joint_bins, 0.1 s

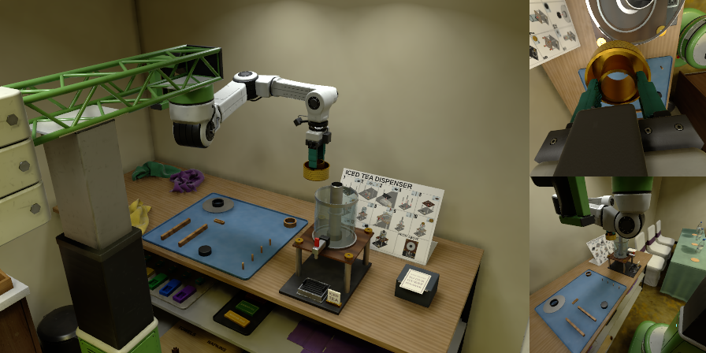R joints -11 99 89 106 -99 -89 -4, 646 -289 423, 0 1 -100, -100 0 0, 53. Torso joints 614. Base. Camera -749 -924 1073, 77 47 -42, 52 -86 -2

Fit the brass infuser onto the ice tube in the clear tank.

138 133 125 121 123 125 124 117 128 128 128 128
